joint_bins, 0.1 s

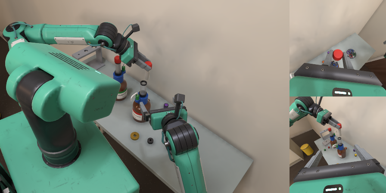R joints 38 6 -38 138 -137 83 12, 414 94 1145, 35 87 -34, 93 -37 0, 110. L joints 78 84 -63 134 -96 53 20, 512 290 1138, 63 -44 -64, -57 -82 0, 33. Torso joints 642. Base. Camera 16 -303 1768, 44 53 -73, 81 -59 6

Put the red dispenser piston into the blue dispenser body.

128 128 128 128 128 128 128 255 127 131 127 129 128 126 127 1 128 128 128 128
